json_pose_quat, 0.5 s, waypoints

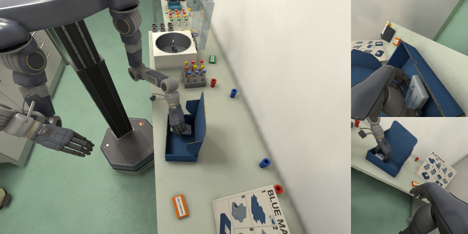R 368 -235 254, 6 6 -100, 70 71 9, 96, tips 15 -12 123, 21 106 124, 4 106 125, -12 107 122, -28 104 102. L 461 192 57, 18 24 -95, -75 66 2, 51, tips 16 -9 124, 21 -76 126, 4 -73 125, -12 -67 121, -27 -69 109. Base. Camera 820 -116 838, -44 36 -82, 63 78 0
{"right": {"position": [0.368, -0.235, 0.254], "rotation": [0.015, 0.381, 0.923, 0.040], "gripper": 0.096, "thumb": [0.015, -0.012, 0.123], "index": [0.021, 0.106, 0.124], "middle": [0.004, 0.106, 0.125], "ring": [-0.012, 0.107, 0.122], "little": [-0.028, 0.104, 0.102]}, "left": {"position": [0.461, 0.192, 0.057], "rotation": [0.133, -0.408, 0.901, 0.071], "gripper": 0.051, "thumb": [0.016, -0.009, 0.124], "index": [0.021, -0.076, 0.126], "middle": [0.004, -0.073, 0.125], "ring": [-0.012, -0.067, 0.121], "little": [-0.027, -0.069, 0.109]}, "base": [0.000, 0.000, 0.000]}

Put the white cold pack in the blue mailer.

{"right": {"index": [0.020, 0.106, 0.124], "middle": [0.004, 0.107, 0.125]}, "left": {"position": [0.461, 0.192, 0.023], "rotation": [0.168, -0.406, 0.894, 0.083], "gripper": 0.036, "thumb": [0.016, -0.036, 0.120], "index": [0.021, -0.056, 0.121], "middle": [0.005, -0.065, 0.123], "ring": [-0.012, -0.068, 0.121]}}
